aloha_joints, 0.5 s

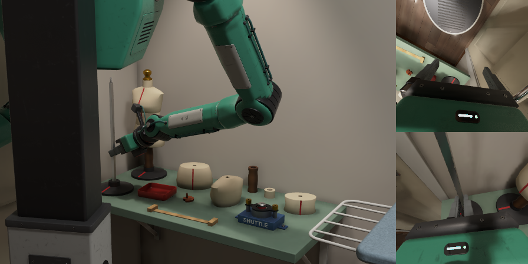R joints 33 20 -77 79 -121 13 -23, 538 95 127, 35 79 -50, 91 -40 0, 9. L joints -17 3 -23 129 -4 -111 22, 297 135 198, 0 0 -100, 0 100 0, 110. Torso joints 898. Base. Camera -1189 -468 659, 95 16 -25, 17 -99 1
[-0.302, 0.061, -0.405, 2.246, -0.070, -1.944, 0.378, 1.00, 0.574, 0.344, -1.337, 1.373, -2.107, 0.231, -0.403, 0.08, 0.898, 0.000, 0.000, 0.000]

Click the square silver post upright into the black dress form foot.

[-0.303, 0.061, -0.405, 2.246, -0.070, -1.944, 0.379, 1.00, 0.580, 0.341, -1.356, 1.356, -2.082, 0.210, -0.420, 0.00, 0.899, 0.000, 0.000, 0.000]
